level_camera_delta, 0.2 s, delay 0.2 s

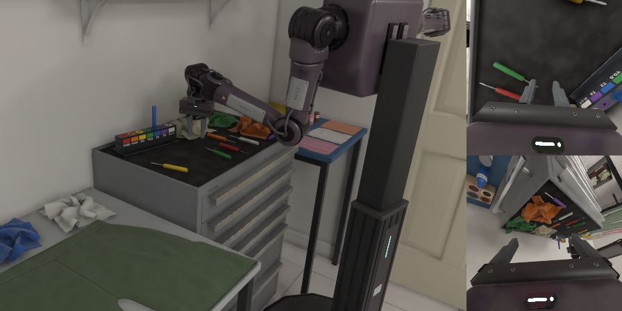R 303 387 1694, -72 67 -18, 24 0 -97, 110. L -94 512 1393, 1 100 5, -97 0 23, 34. Base. Camera 1545, 3 39 92, 100 -7 0

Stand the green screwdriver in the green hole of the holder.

R500500500 L516505496495535503500 B500500500
